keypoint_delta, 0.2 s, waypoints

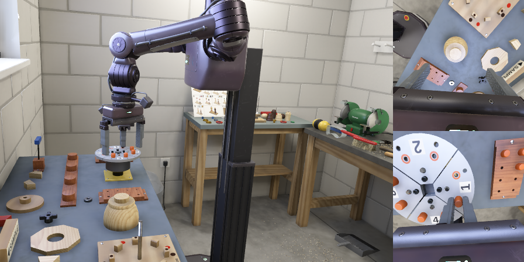R -287 427 1390, 0 100 0, -31 0 95, 16. L -193 299 938, 0 100 -1, -64 -1 -77, 110. Base. Camera 552, 2 25 97, 100 -7 0

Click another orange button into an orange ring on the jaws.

R499513500496499515506499485 L499501499500500500500499500 B500500500
